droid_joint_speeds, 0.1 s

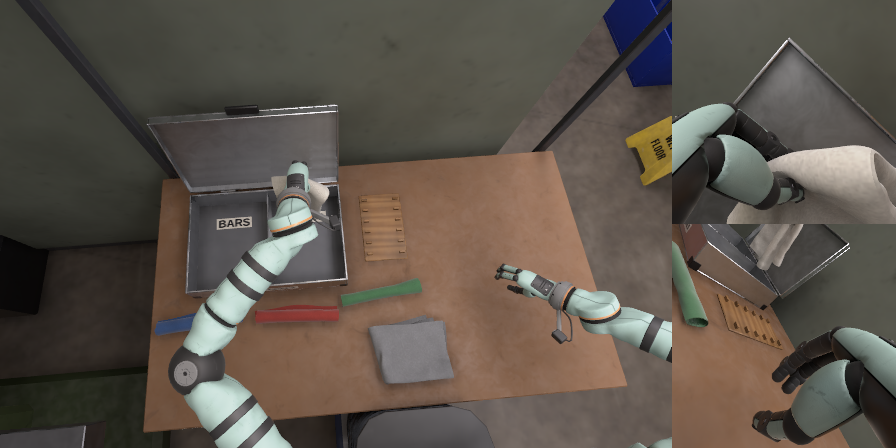R joints 103 96 -119 127 21 -2 70, 455 -240 962, 24 24 -94, 67 66 34, 28, tips 13 19 104, 18 60 105, 3 59 105. L joints 86 62 -58 88 68 -70 72, 687 232 1126, 39 0 -92, -92 1 -39, 4, tips 6 -27 105, 18 -42 105, 3 -45 106. Torso joints 237. Base. Camera 296 191 1891, 34 -3 -94, -8 -100 0

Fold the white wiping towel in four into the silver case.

[0.00, 0.00, 0.00, 0.01, 0.00, 0.00, 0.00, 0.65, 0.000, 0.000, 0.000, 0.000, 0.000, 0.000, 0.000, 0.000, 0.000, -0.20, -0.07, -0.01, -0.08, -0.37, 0.30, -0.01, 1.00, 0.000, 0.000, 0.000, 0.000, 0.000, 0.000, 0.000, 0.000, 0.000, 0.000, 0.000, 0.000, 0.00]
